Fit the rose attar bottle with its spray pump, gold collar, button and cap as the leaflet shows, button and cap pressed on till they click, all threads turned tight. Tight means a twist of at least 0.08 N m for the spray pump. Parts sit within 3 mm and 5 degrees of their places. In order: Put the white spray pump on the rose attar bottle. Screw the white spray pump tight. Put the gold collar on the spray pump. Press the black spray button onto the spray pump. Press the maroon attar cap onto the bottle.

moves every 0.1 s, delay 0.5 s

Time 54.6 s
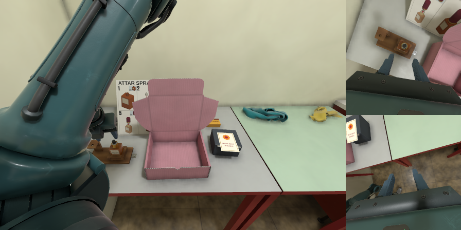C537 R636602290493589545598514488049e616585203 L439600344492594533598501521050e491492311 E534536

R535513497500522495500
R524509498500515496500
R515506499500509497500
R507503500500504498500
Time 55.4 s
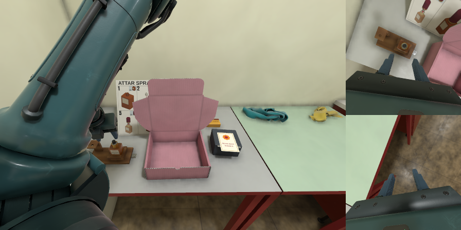C537 R675617286532592523557500418049e617583212 L439600344492594533598501521050e491492311 E534536

hold
B500500502
B501498508
B503496516
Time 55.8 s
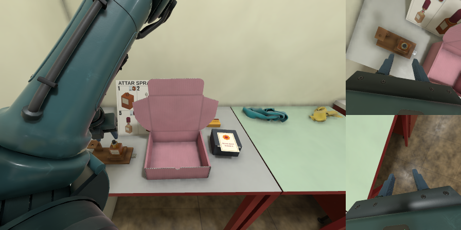C537 R676617286534591522555500417049e617583212 L439600344492594533598501521050e491492311 E534536

B505493525
B507491533
B508490541
B509488548
B510486555
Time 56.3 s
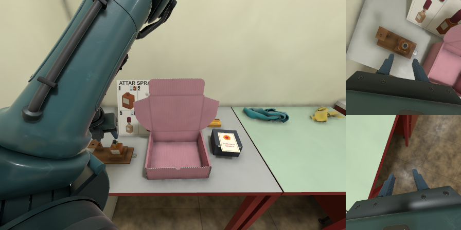C537 R676617286534591522556500417049e617583213 L439600344492594533598501521050e491492311 E534536

B512485561
B513484567
B514483571
B515482575
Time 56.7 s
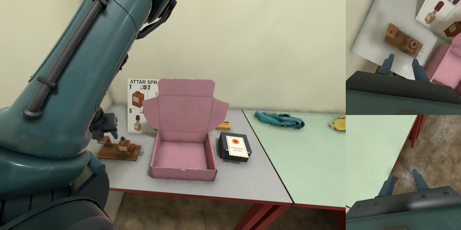C537 R676617286534591522556500417049e618583215 L439600344492594533598501521050e490492311 E534536

B516481577
B516480579
B516480580
B516481581
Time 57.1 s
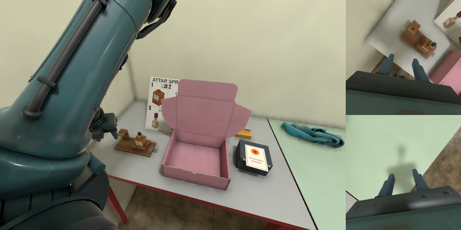C537 R676617286534591522556500417049e618583216 L439600344493594533598500521050e490492311 E534536

B516481580
B515481578
B514482576
B514483572
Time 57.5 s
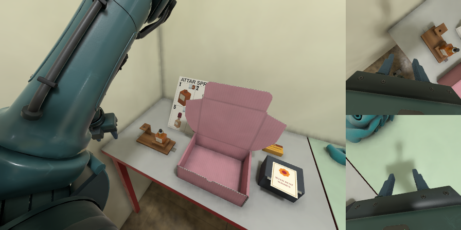C537 R676617286534591522556500417049e618583216 L439600344493594533598500521050e490492311 E534536

B514483568
L500500500499500500500 B512484562
L500500500 B511486556
B510488550
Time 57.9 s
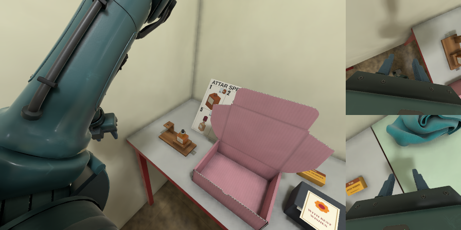C537 R676617286534591522556500417049e618583216 L439600344493594533598500521050e489492311 E534536

B508490543
B506491535
B505493527
B503495519
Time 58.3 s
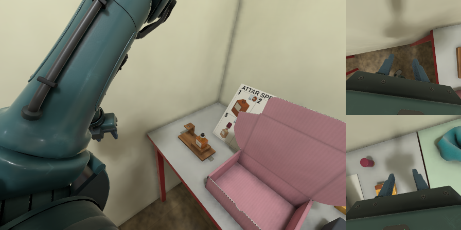C537 R676617286534592522556500417049e618583215 L439600344493594533598500521050e490491311 E534536

B502497511
hold
hold
hold
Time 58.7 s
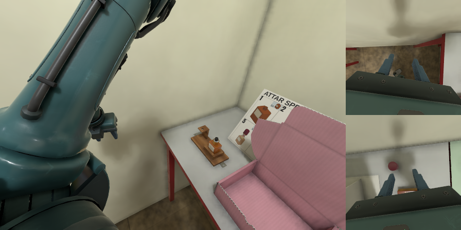C537 R676617286534591522556500417049e617583213 L439600344493594532598500521050e490491311 E534536

hold
E499500
E485501
E457503
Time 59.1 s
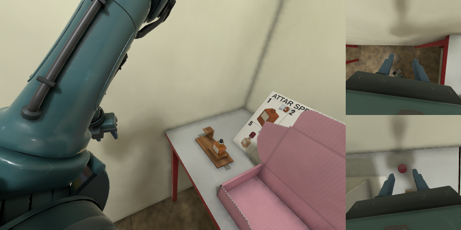C537 R676617286534591522556500417049e617583212 L439600344493594532598501521050e491492311 E534536

E423505
E393506
E377507
E377507
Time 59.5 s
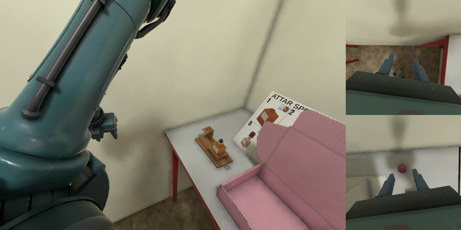C537 R675617288534591523557500418049e617583214 L437600343492594532598501522050e490492311 E534536

E393506
E423504
hold
hold
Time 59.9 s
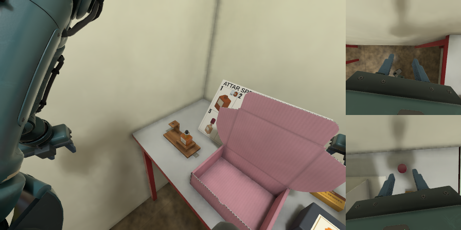C538 R638617352522591534584500446049e613582261 L397599309480594527581501558050e458491300 E511538

hold
hold
hold
hold
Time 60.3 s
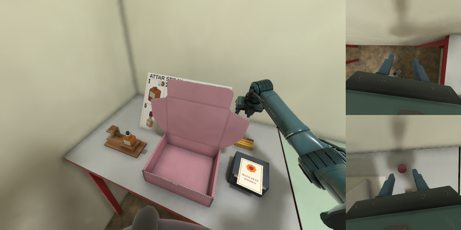C539 R581616395507591540598500482049e593582301 L374599264472594517553501585050e434491279 E489539

hold
R500506503500500500504
R499513506499499500500
R498519509
R498522511500499500500
R499520509500499500500
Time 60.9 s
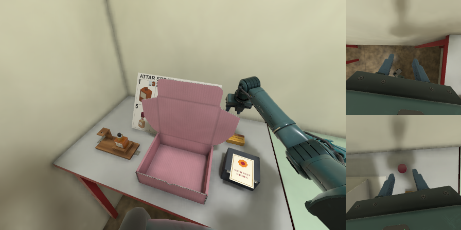C539 R578616396507591540599500484049e591582303 L374599262471594517551501586050e433490278 E487539

R499513506500499500500
R500506503
hold
hold
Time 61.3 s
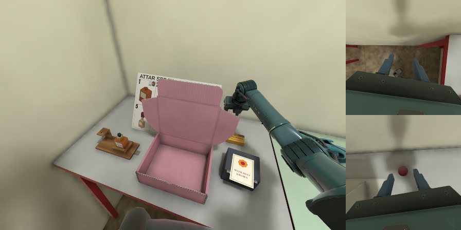C539 R577624400506592539599500486053e587582305 L374599262471594517551501586050e433490277 E487539

hold
hold
R500501500500500500497
R500504500
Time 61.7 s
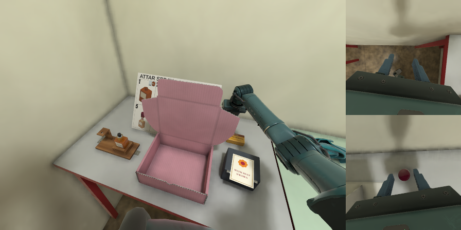C539 R577627402506592539599500486053e585582306 L374599262471594517551501586050e433490278 E487539

R500506500
R500506500
R500506500
R500506500
R500505500
R500505500
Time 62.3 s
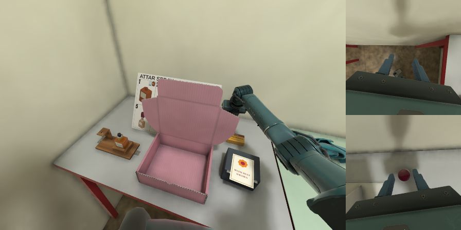C539 R577629402506592539599500486050e585582306 L374599262471594517551501586050e433490278 E487539

R500506500
R500506500
R501505500
R501505500
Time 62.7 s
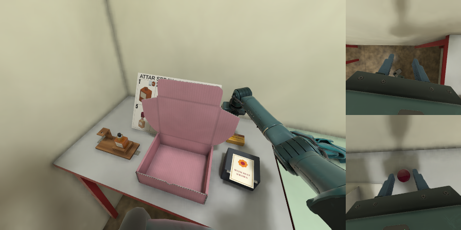C539 R577631402506592539599500486050e584582306 L374599262471594517551501586050e433490278 E487539

hold
hold
R500500500500500500460
R500500500500500500460
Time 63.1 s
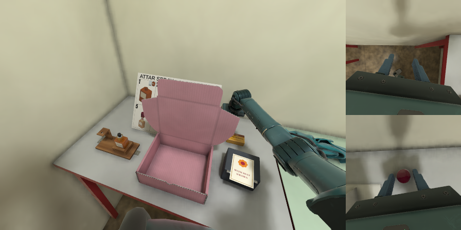C539 R577634402506592539599500486050e584583306 L374599262471594517551501586050e433490278 E487539

R500500500500500500460
R500500500500500500464
hold
hold
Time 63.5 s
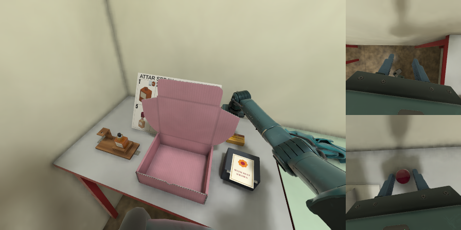C539 R577635402506592539599500487045e584583306 L374599262471594517551501586050e433490278 E487539

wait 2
R500489500500499500500
R501476500500497500500
R503462499500495500500
R504453498499494501500
R505449498499494501500
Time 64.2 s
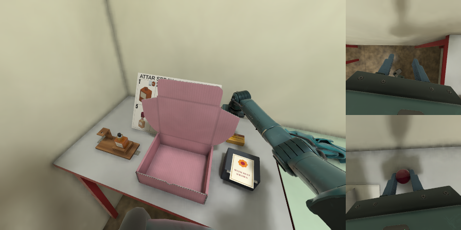C539 R577635402506592539599500487034e584583305 L374599262471594517551501586050e433490278 E487539

R504447499500493500500
R501447500500493500500
R498448501500494500500
R492449502500494500500
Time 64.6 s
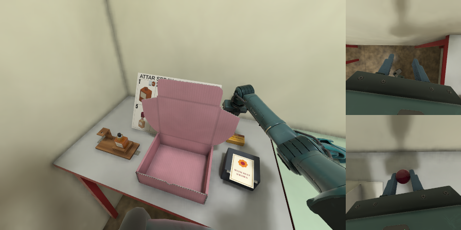C539 R578622401504592539600499492034e588579306 L374599262471594517551501586050e433490277 E487539

R487450503500494500500
R480452503500494500500
R474454503499494501500
R469458503499494500500
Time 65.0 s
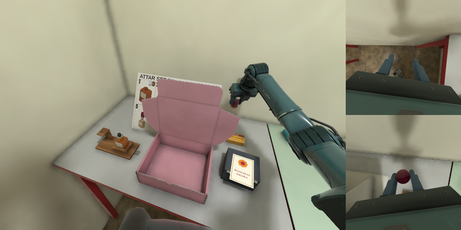C539 R579599401499592539600500502034e591570309 L374599262471594517551501586050e433490278 E487539

R465461503500494500500
R460465502500494500500
R457468501500494500500
R455472500500495500500
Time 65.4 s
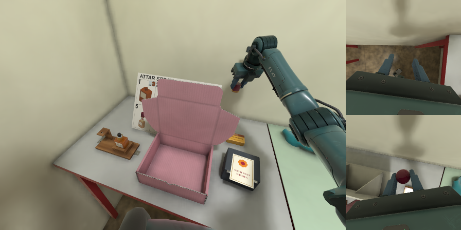C539 R572577402496592539599500511034e586558315 L374599262471594517551501586050e433491278 E487539

R453476499500495501500e476479507
R451479497501494501500e478479505
R450482496501494500500
R449486494500494500500
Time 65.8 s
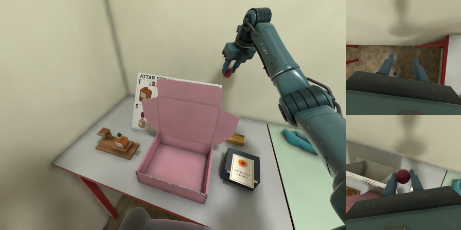C539 R556560403492592538598500521034e576547321 L374599262471594517551501586050e433491278 E487539

R448489493500493500500
R448493491500494500500
R448496490500494501500
R448500488500494501500
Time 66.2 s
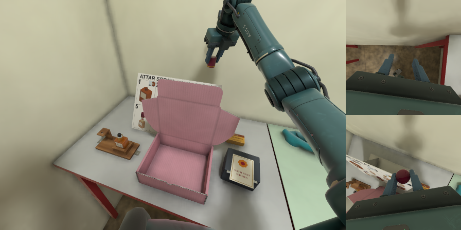C539 R535550402489592538596500529034e565539323 L374599262471594517551501586050e433491278 E487539

R449504486500494500500
R450508485500494500500
R451511484500494500500
R452514482500494500500e473508496
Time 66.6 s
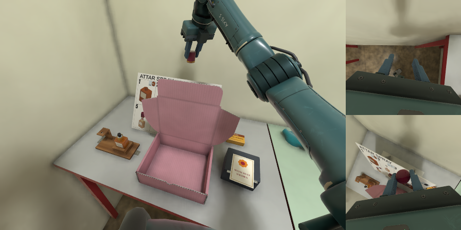C539 R512545398485592536593500538034e551534323 L374599262471594517551501586050e433490277 E487539

R453516481500494500500e475511494
R455519479500494500500e479513494
R457522477500495500500e480516494
R460524476500495501500
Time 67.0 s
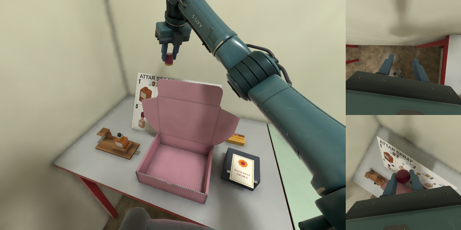C539 R489548392482592535589500546034e540534321 L374599262471594517551501586050e433490277 E487539

R463527475500494500500
R466531473500494500500
R469533472500495500500
R475536471500495500500
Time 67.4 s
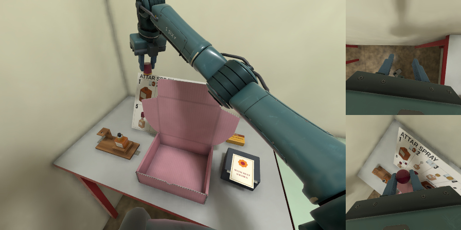C539 R469556383479592533584500554034e529540319 L374599262471594517551501586050e433490278 E487539

R480539471500495500500e503525498
R486542472500495500500
R492544474499494500500
R497546477499494500500
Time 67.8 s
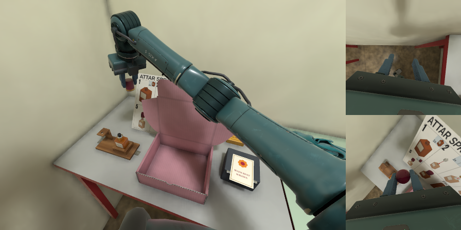C539 R453569371476592531579500561034e524550316 L374599262471594517551501586050e433491278 E487539

R501546482500495500500
R503537489500496500500
R502525495500497500500
R501513499
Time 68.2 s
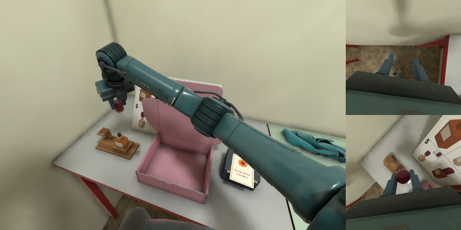C539 R445586358474592530574499567034e526562315 L374599262471594517551501586050e433490277 E487539

hold
hold
hold
hold
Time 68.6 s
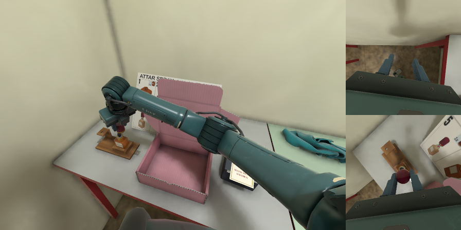C539 R445603351472592527569500572034e531572313 L374599262471594517551501586050e433490277 E487539

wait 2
R495502502
R490504504
R489505505
R490505505
R494506503
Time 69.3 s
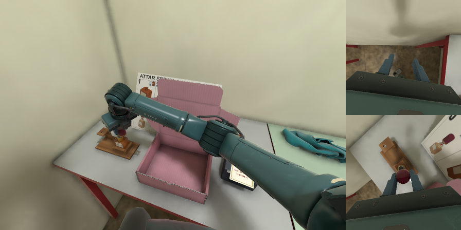C539 R445605351472592527569500572034e531573313 L374599262471594517551501586050e433490277 E487539

R498507501
R500509500
R500509500
R501509500
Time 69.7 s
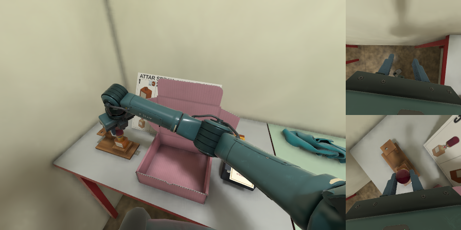C539 R441607353472592527569500572034e526571312 L374599262471594517551501586050e433490277 E487539

R501508500
R501509500
hold
hold
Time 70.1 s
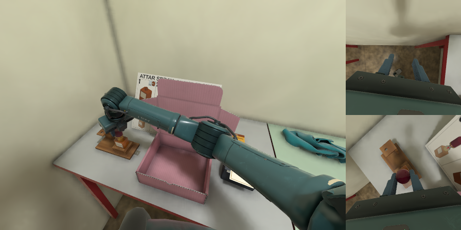C539 R440611353472592527569500572034e526572311 L374599262471594517551501586050e433490277 E487539

R501504500
R501500500
R501499501
R501500501
R500504500
